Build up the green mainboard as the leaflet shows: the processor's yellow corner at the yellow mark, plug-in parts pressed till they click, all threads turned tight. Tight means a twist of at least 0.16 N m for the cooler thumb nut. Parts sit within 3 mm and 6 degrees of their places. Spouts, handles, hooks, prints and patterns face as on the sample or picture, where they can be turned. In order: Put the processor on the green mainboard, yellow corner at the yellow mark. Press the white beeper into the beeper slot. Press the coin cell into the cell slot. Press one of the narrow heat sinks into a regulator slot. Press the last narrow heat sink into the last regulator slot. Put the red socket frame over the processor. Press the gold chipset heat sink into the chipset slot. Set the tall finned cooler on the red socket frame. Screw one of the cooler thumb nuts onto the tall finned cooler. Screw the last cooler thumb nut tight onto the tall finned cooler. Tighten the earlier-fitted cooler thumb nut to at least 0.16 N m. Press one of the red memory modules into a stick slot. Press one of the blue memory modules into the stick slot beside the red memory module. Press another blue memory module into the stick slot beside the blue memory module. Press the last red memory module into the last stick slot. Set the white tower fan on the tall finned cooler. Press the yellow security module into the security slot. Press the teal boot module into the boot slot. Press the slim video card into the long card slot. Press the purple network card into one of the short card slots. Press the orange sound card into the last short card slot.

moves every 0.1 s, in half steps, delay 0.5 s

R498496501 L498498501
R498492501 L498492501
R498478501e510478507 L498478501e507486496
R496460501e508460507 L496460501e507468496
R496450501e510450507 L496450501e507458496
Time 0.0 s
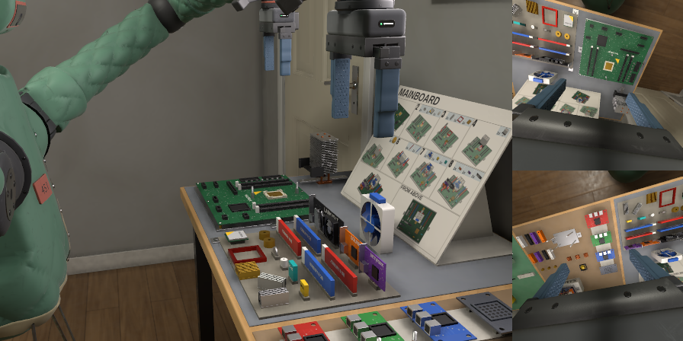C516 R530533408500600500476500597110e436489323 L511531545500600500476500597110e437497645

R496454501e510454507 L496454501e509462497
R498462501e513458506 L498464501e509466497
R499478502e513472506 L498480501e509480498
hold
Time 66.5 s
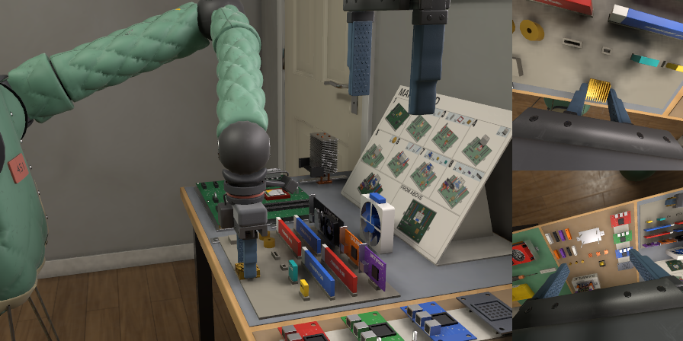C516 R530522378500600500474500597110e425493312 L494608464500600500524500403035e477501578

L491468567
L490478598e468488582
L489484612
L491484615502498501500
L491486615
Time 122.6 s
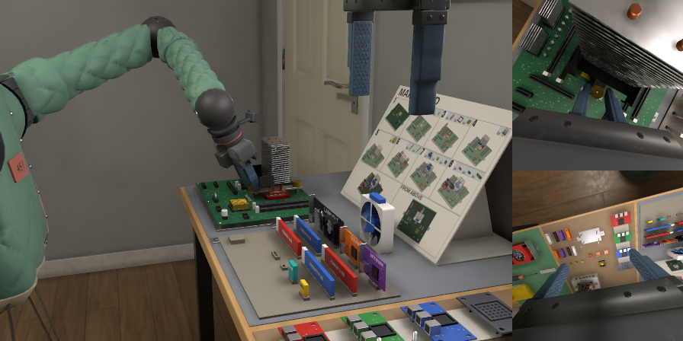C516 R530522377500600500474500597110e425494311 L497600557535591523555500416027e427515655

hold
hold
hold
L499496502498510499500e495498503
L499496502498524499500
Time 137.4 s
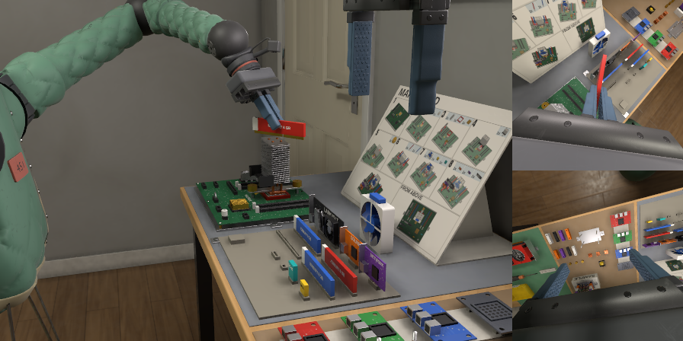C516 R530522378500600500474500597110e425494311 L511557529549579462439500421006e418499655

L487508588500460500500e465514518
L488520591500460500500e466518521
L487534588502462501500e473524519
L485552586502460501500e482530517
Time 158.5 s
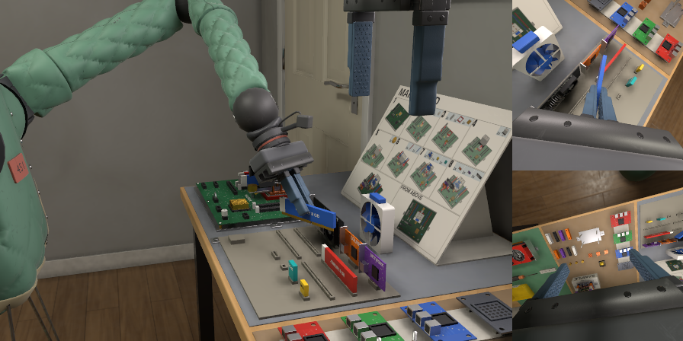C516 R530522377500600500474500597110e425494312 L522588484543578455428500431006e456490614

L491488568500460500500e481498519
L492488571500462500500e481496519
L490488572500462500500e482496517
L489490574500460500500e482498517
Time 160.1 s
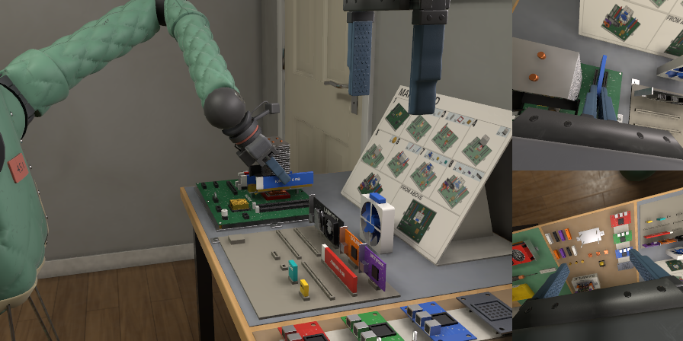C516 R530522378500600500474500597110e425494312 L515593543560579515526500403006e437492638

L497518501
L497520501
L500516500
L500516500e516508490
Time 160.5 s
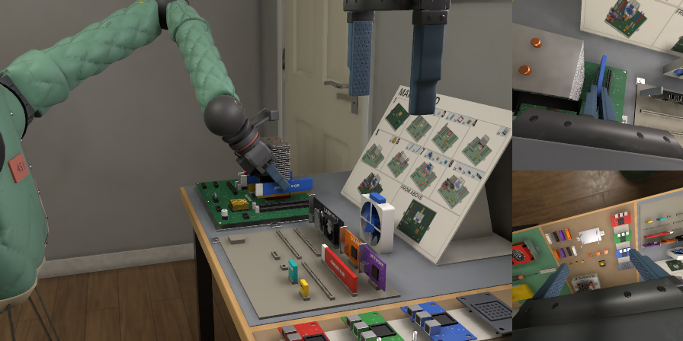C516 R530522377500600500474500597110e425494311 L515596543560579516526500403006e438495638

L501520503
L505530504
L509538505
L511540506
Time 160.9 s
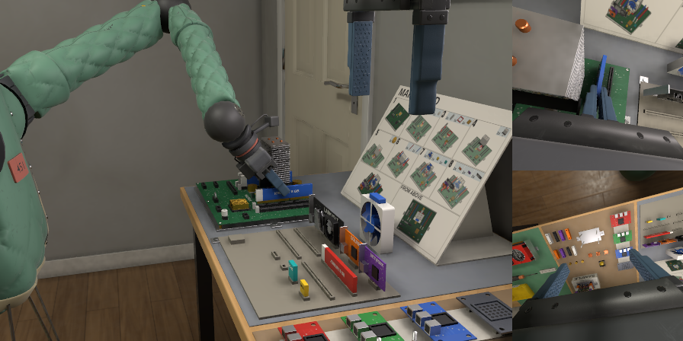C516 R530522378500600500474500597110e425494312 L515599543560579516526500403006e439497638

L509536505
L505524504
L501510503e506502494
L499504502
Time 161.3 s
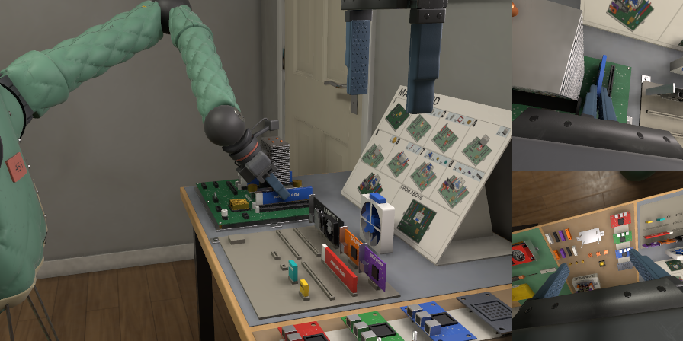C516 R529521377500600500474500597110e425494312 L515601543560579516526500403006e441498638

L499500502
L500498500
hold
hold
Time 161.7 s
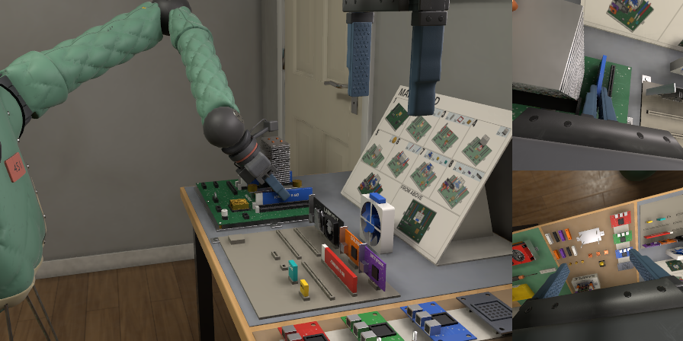C516 R530522378500600500474500597110e426493312 L515601543560578516526500403006e441499638

hold
L497496501500500500500
hold
hold
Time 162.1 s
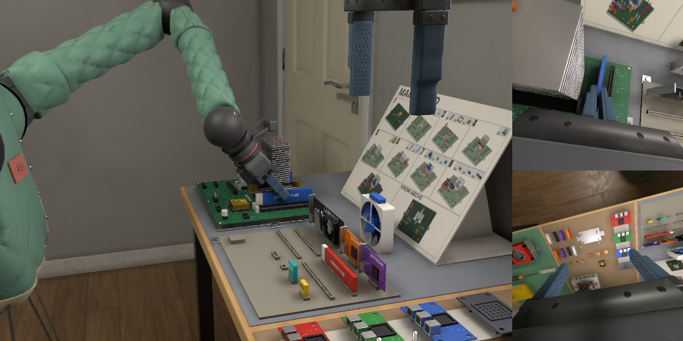C516 R530522378500600500474500597110e426494312 L515601543560578516526500403006e441498638

hold
hold
hold
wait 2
L497496501500500500510
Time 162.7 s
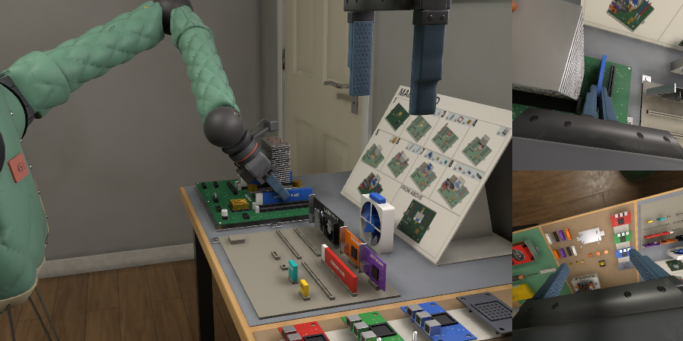C516 R530522377500600500474500597110e425494312 L515601543560578516526500403006e441498638

L497496501500500500507
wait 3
L497482501
L500456500499500502500
L500422494499502502500e478458495
L502398486500506500500e471444491
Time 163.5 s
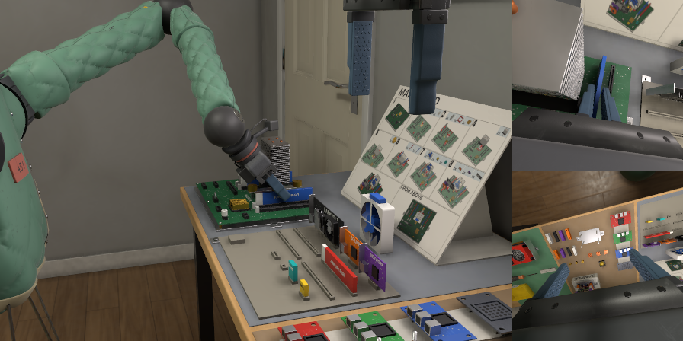C516 R530522378500600500474500597110e425494311 L515601543560578516526500403013e441498638

L505394470500514500500e475444488
L511404451500528500500e485460487
L516426431500538500500e502474482
L518456424500540500500e519490474
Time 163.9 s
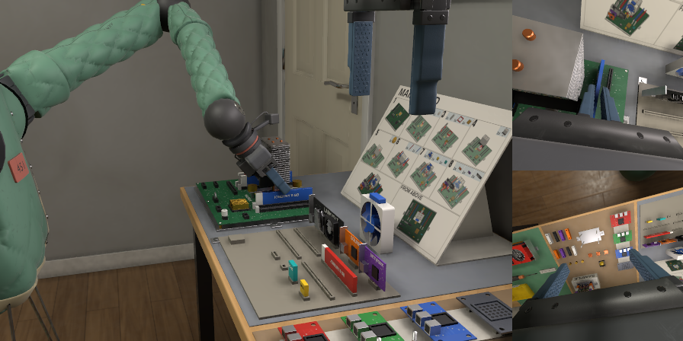C516 R530522378500600500474500597110e425494312 L515596543559579516525500403013e439496638

L519478420498540499500e530500472
L517490419498540499500e536508472
L514502423500540500500e542516474
L513510426501540498500e545522472
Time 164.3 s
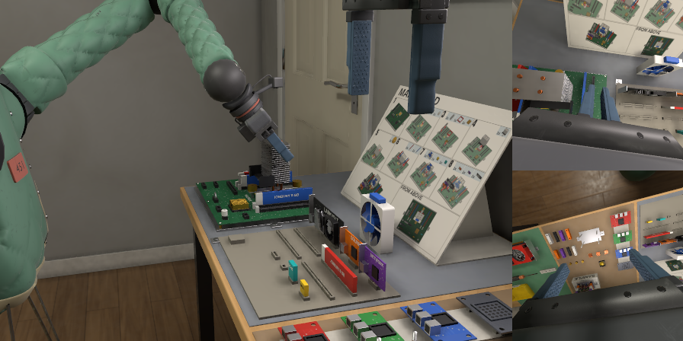C516 R530521377500600500474500597110e425494311 L517575535561579507511500401013e433485636

L514514429498540499500e542522474
L512518430498542499500e543526472
L511522432498542499500e545530472
L509524433500540500500e545530470
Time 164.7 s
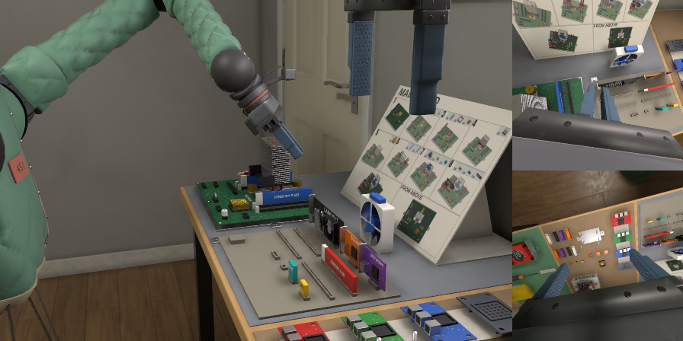C516 R530522378500600500474500597110e425494312 L521571518560579489482500402013e436483631

L510522436500540500500e546532468
L509524433498540499500e547532465
L511524434498540499500e548534463
L511524434500540500500e550542461
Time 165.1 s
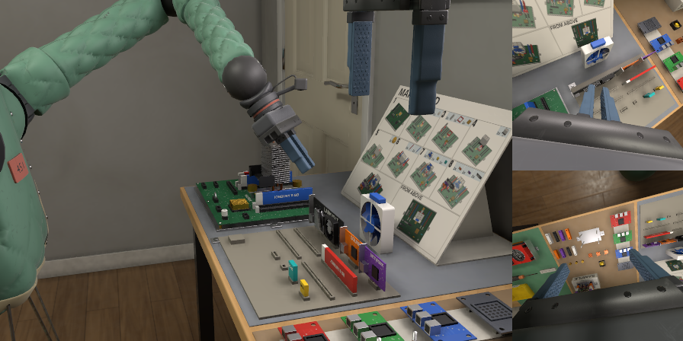C516 R530522378500600500474500597110e425494312 L525575503555579472454500411013e444486626

L509524432500540500500e553552460
L509526427498540499500
L510530423498540499500
L513532418498540499500
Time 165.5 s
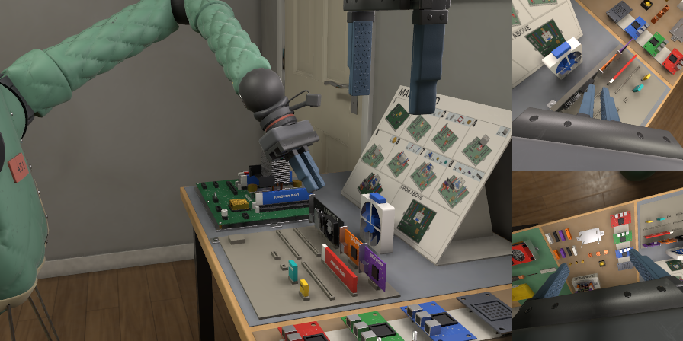C516 R530522377500600500474500597110e425494312 L527581488544579457430500428013e452491620

L511534426501536498500
L508536442501528498500
L503524465498516499500
L499508485498508499500
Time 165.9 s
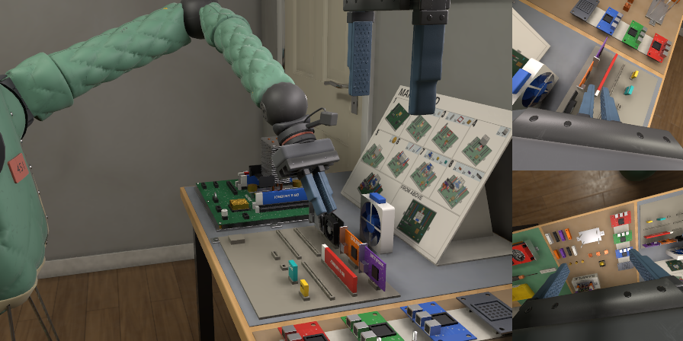C516 R530522377500600500474500597110e425494312 L530587473530579446413500451013e462500612

L498498499
hold
L497498501500498500507
L497506501
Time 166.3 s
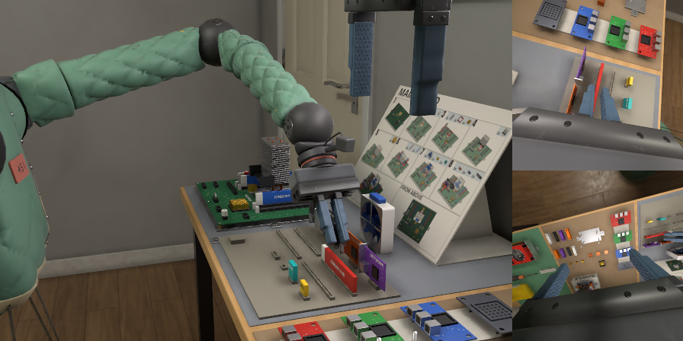C516 R530522377500600500474500597110e425494312 L533595459517579441404500473013e473517604

L497520501e510518488
L497528503e509522490
L497528503500502500500e509524490
L497526503e509526492
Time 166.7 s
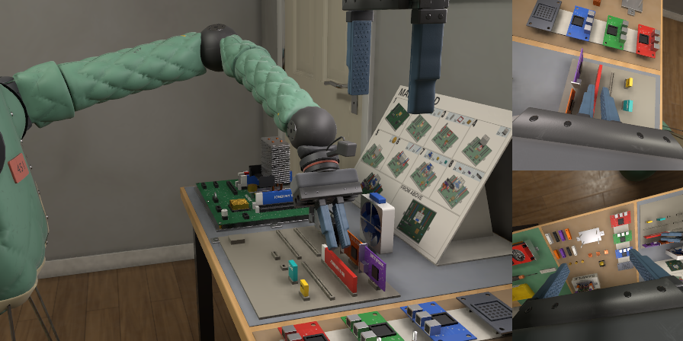C516 R530521378500600500474500597110e425494312 L533595458516579440403500475013e474520603

L497522501e509524492
L497514501e509524490
L497504501
hold
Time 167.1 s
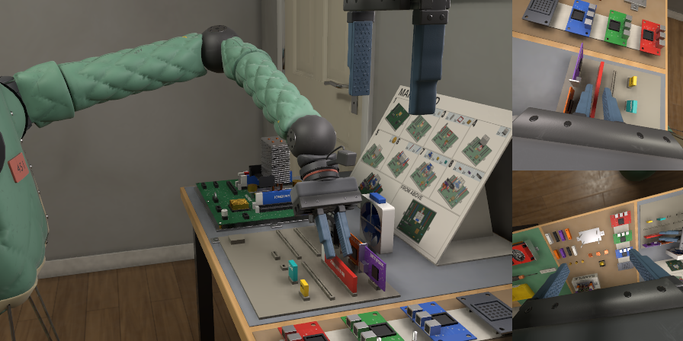C516 R530522377500600500474500597110e425493312 L533600458516579441403500474020e475521602

hold
L497496501500500500480
hold
hold
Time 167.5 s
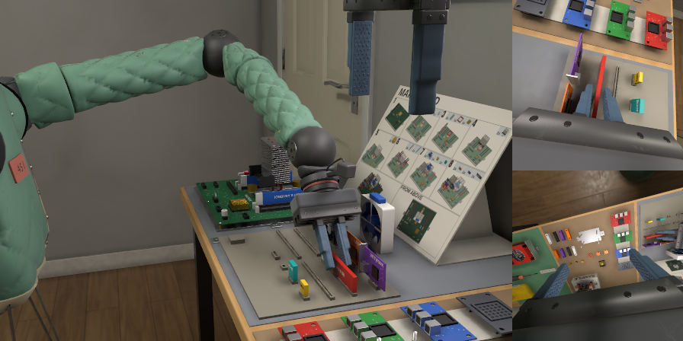C516 R530522378500600500474500597110e425494312 L533605458515579440403500475020e475523602

hold
L497498501
hold
L497492501
L497468503
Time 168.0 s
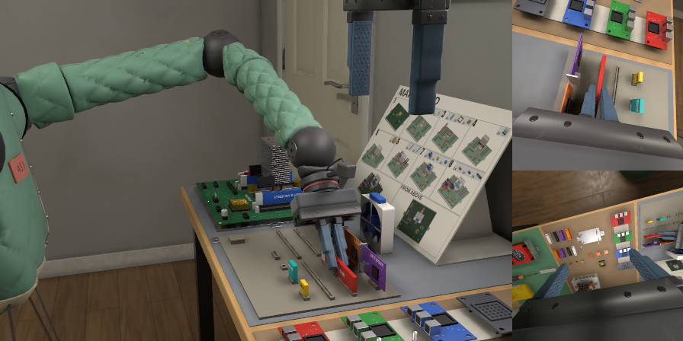C516 R530522378500600500474500597110e425494312 L533604458515579441403500475006e475524602

L495440509501496498500
L493424529501484498500
L488422551500472500500
L486438565498466499500e457416528
L486458569498462499500e457418522
L486472569500460500500
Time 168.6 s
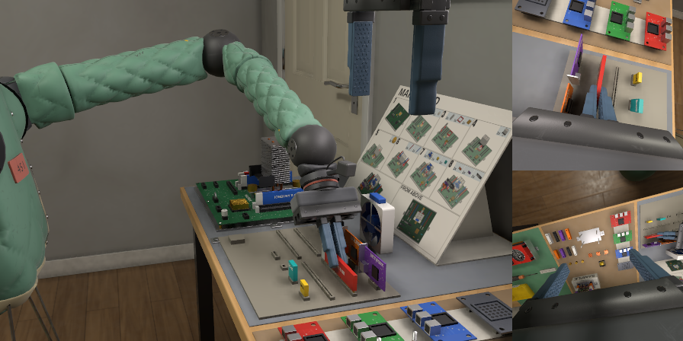C516 R530522378500600500474500597110e425494312 L533602458515579441403500475006e475523602

L487482567502462501500
L488486565500460500500
L488490565500460500500
L488492565500460500500e477482518
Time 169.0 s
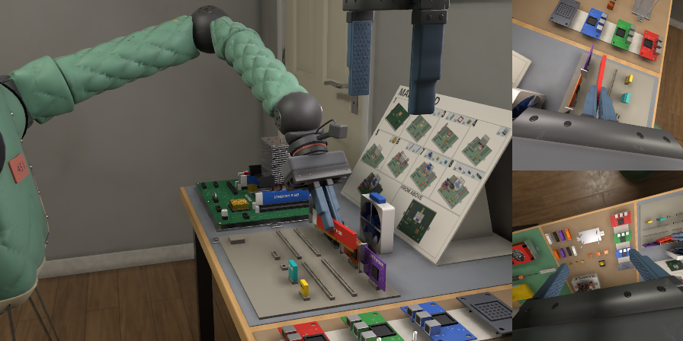C516 R530522378500600500474500597110e425494312 L531588467526579444409500459006e467506608

L486494565500460500500e479488519
L486494563500460500500e483496520
L486498563500460500500e488502519
L486498563500460500500e488502517
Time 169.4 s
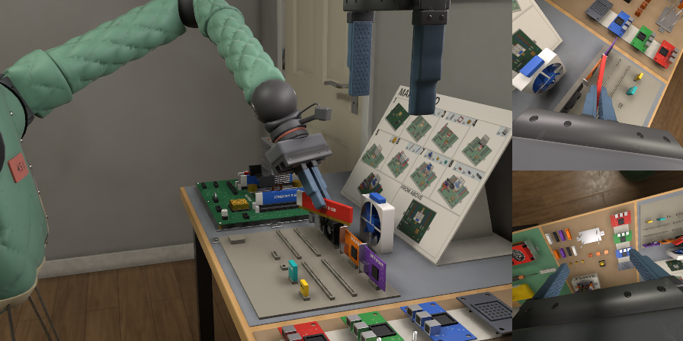C516 R530522377500600500474500597110e425494312 L529584481540578453424500435006e458492613

L484498562502460501500e489502515
L485496567502460501500e487500515
L483496568500460500500e487498515
L483498566500462500500e489498513
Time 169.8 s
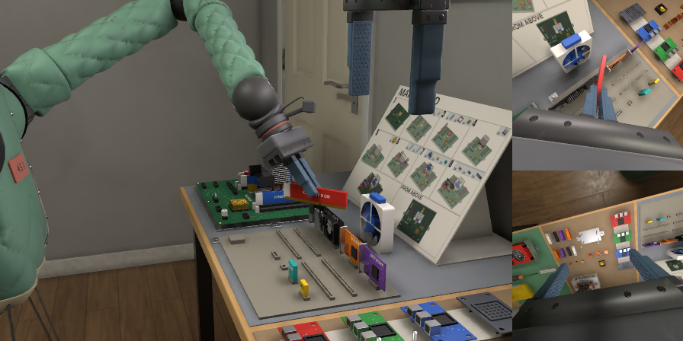C516 R530522378500600500474500597110e425494312 L526583495552578466446500416006e452489619

L483502568500462500500e489502513
L481506574500460500500e489504513
L478514575500460500500e491508514
L480528577500460500500e498516514
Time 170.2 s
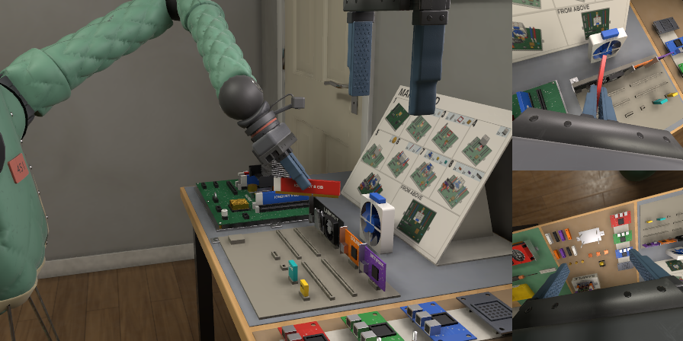C516 R530522378500600500474500597110e425494312 L524583508559579483472500404006e447489624

L480540569502464501500e506526513
L485546548502478501500e515530505
L492542525500490500500e519532500
L497524510500496500500e516520497
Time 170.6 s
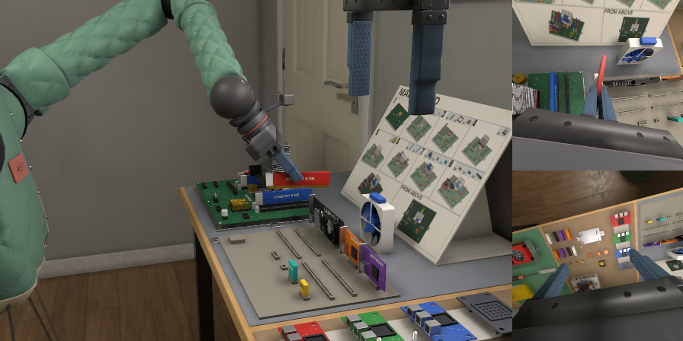C516 R530522378500600500474500597110e425494312 L520584522562579500500500400006e443488629

Le510510495
hold
hold
L497508501
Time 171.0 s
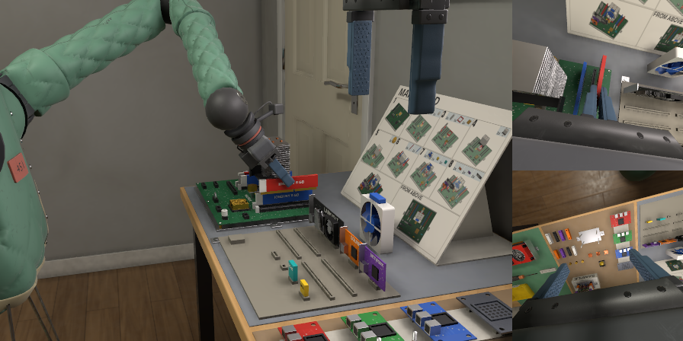C516 R530522378500600500474500597110e425494312 L517592536560579515524500403006e442492632

L497518501
L497522501
L499518502
L499518502e515514492
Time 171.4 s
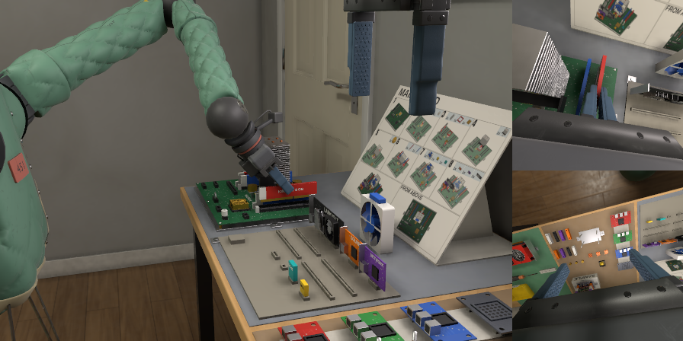C516 R530522377500600500474500597110e425494311 L517596537560579516526500403006e443494632

L501520503e515514492
L508530502e519522492
L510540503e523530493
L511542506e523530493
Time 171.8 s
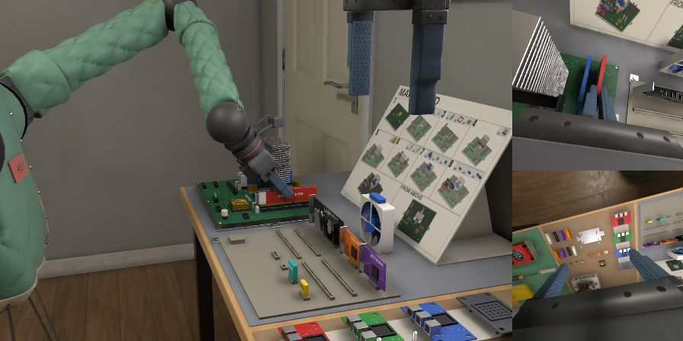C516 R530522378500600500474500597110e425494312 L517599537559579516526500403006e445496632

L509538505
L505524504
L501510503
L499504502
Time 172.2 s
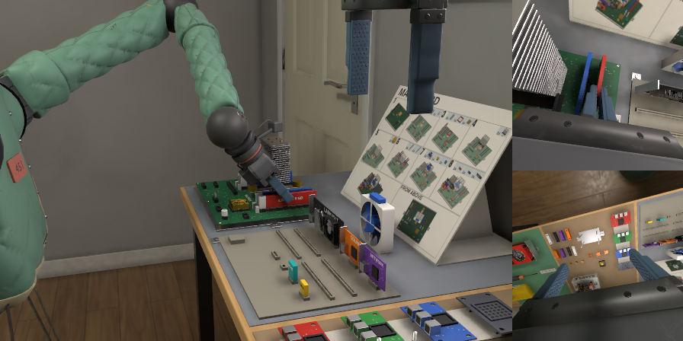C516 R529521377500600500474500597110e425494312 L517601537560579516526500403006e446497632

L499500502
L500498500
hold
hold
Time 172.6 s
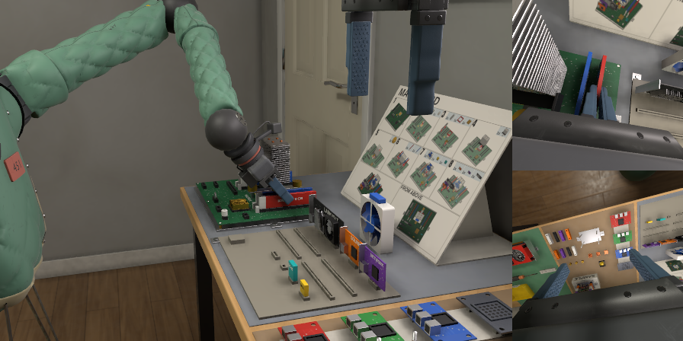C516 R530522377500600500474500597110e426493312 L517601537561578516526500403006e446498632

hold
L497496501500500500500
hold
hold
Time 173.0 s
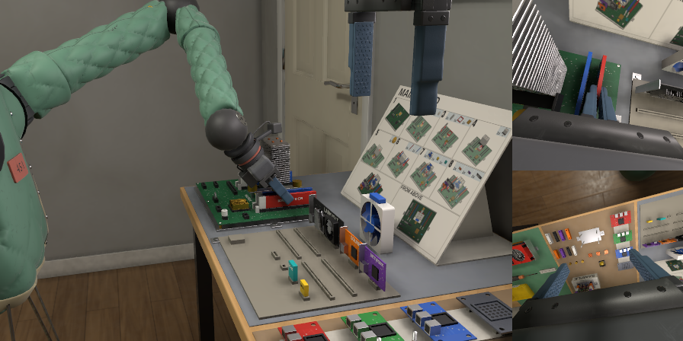C516 R530522378500600500474500597110e426494312 L517601537561578516526500403006e446498632

hold
hold
hold
hold
hold
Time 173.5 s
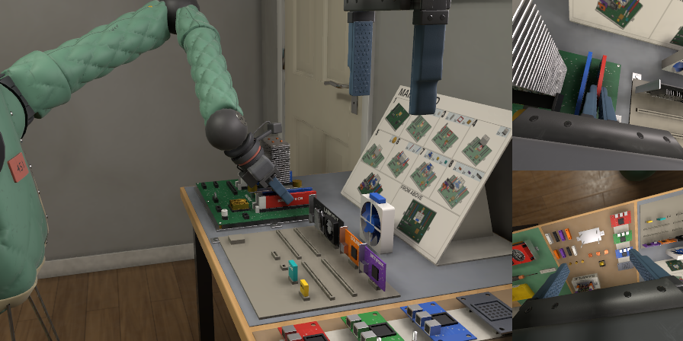C516 R530522377500600500474500597110e425494312 L517601537560578516526500403006e446498632

L497496501500500500510
L497496501500500500507
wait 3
L497484501499500502500
L500460500
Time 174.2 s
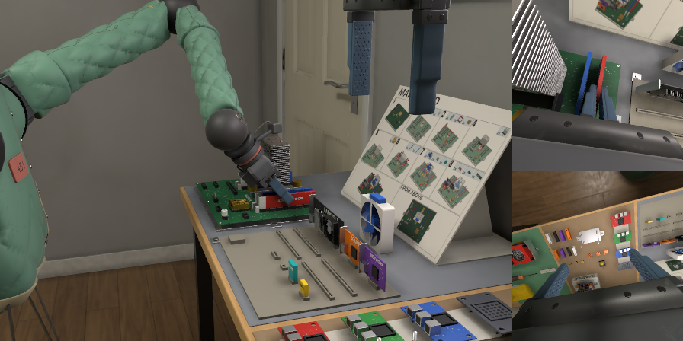C516 R530522378500600500474500597110e425494311 L517601537560578516526500403016e446498632

L504430495499500504500e483464495
L511410487498500508500e481450486
L524404470495500515500e494450473
L540420454493500521500e517466459
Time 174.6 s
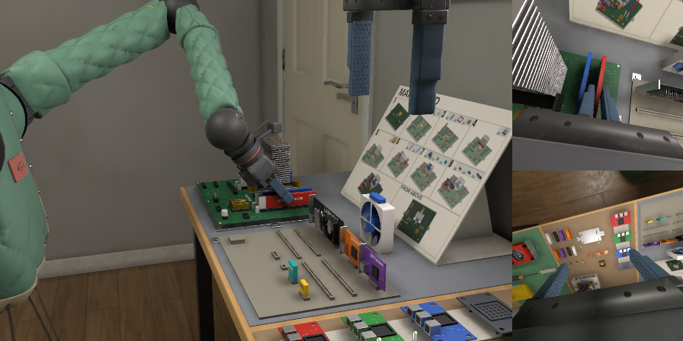C516 R530522378500600500474500597110e425494312 L517601537560578516526500403013e446498632

L554440442492500527500e540486446
L562458431492500531500e559504435
L565474428492502533500e569520428
L566484424491502535500e577532422
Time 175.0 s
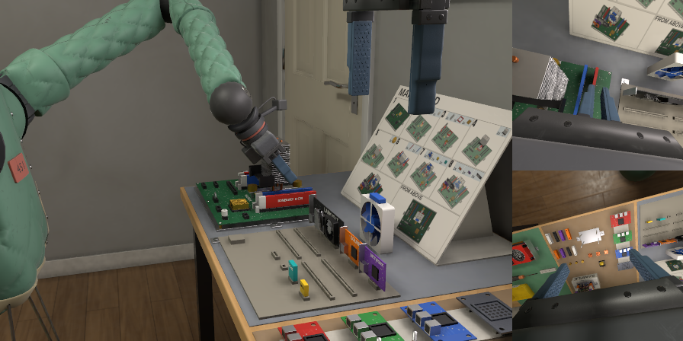C516 R530521378500600500474500597110e425494312 L519586535557581515526500403013e441490632

L566490424489500534500e581544417
L567492423490500532500e581550410
L569496423490500530500e578554405
L568500425493500527500
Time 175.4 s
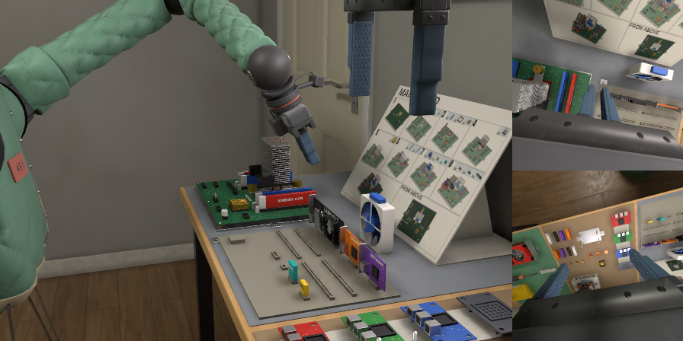C516 R530522377500600500474500597110e425494312 L531575522539592511526500403013e447485622

L555508438493502521500
L536524461496500513500
L516522482498500506500
L504510495
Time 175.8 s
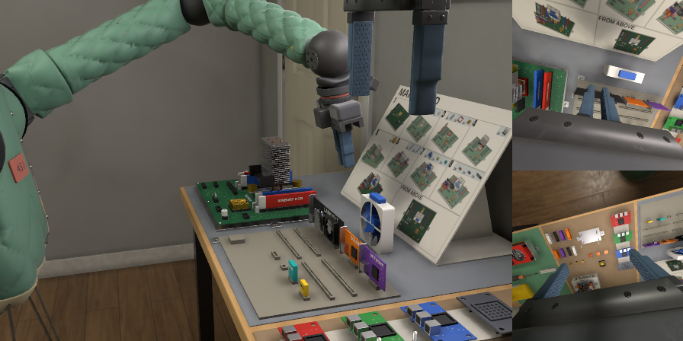C516 R530522378500600500474500597110e425494312 L545573506515599504525500403013e462492606

hold
hold
L497498501500500500540
L497498501500500500540
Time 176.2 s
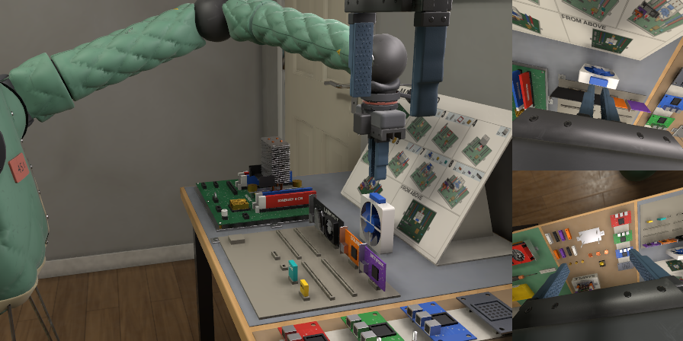C516 R530522377500600500474500597110e425494312 L556577494500600500525500403013e473501591

L497496501500500500540
L497496501498500499539
hold
hold
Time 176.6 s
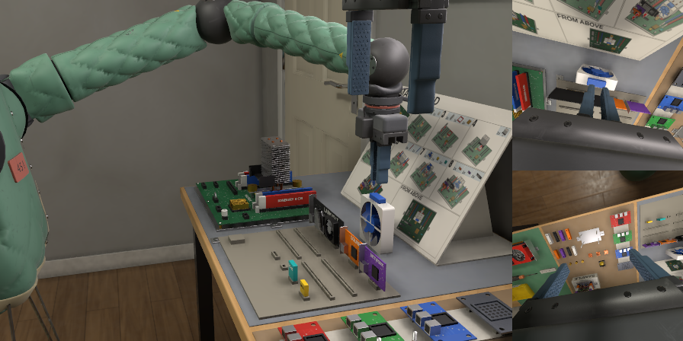C516 R530521378500600500474500597110e425493311 L556578494500600500524500403013e474502589

hold
L497506503
L496518505
L496526505500498500500
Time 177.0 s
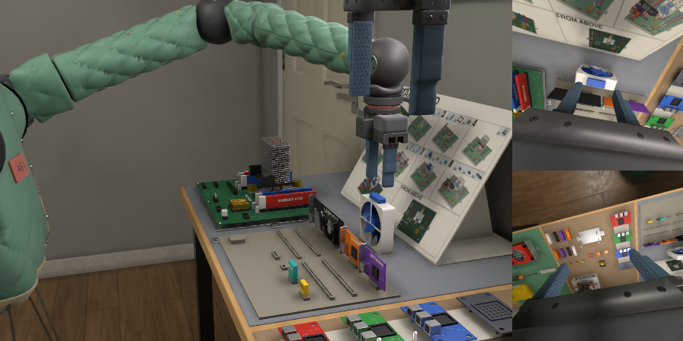C516 R530522377500600500474500597110e425493312 L556578493500600500524500403056e474502589

L495528503
L496526501
L496522501
L497514503
hold
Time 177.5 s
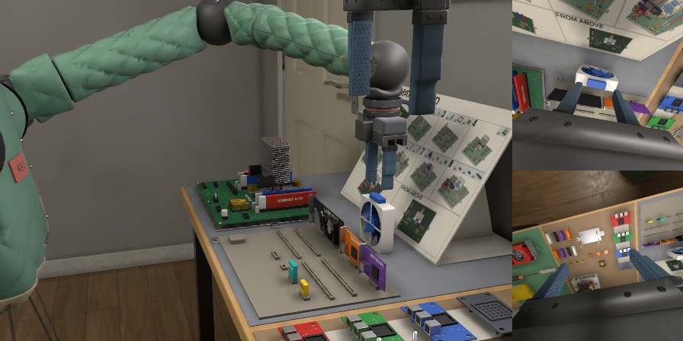C516 R530522377500600500474500597110e425494312 L556580494500600500524500403056e474503590

L497498501
hold
hold
hold
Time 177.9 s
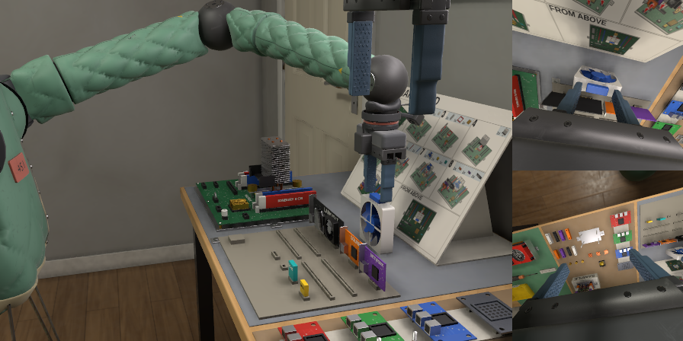C516 R530522378500600500474500597110e425494312 L556586494500600500525500403056e475506590

L497496501500500500460
L497496501500500500460
L497496501500500500460
L497498501500500500490
L497492503501500498490
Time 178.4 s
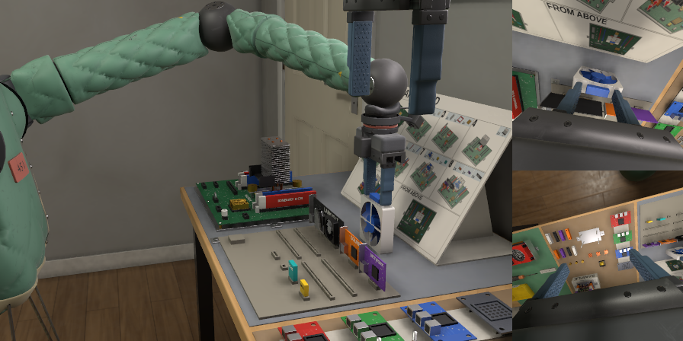C516 R530522377500600500474500597110e425494312 L556587494500600500525500403056e475507590

L497468503501500498490
L494440505500502500500
L485424508500512500500
L475422511500524500500
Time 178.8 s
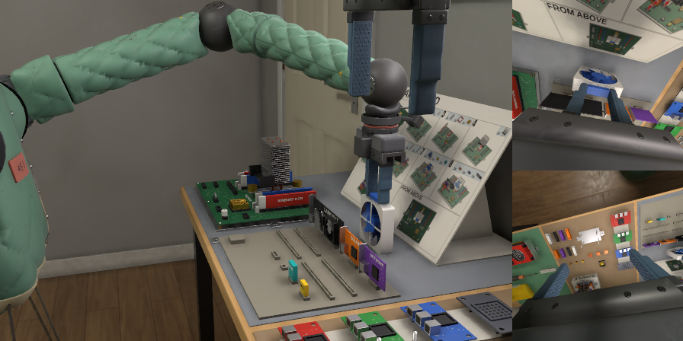C516 R530522378500600500474500597110e425494312 L556587494500600500525500403039e475507590

L468434515500532500500
L465450518497536501500
L460462519497538501500e489496522
L460470521499538502500
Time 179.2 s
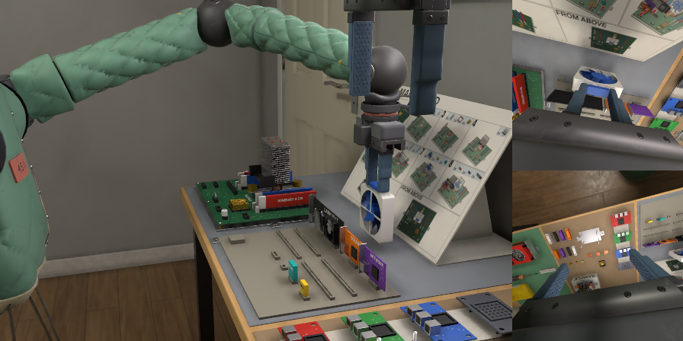C516 R530522378500600500474500597110e425494312 L556579495500600500524500403039e474504590

L458474520500540500500
L458478520500540500500
L460482521499538502500
L460486519499538502500
